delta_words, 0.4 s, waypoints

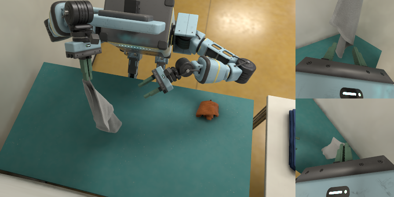R -237 696 411, 0 72 -70, -58 -57 -59, 3. L -59 947 480, -88 25 -40, -42 1 91, 50. Base. Camera 2106, -4 91 42, 100 4 0

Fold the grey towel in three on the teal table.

R right 0 tipaway 0 close 3 L near 1 tipaway 0
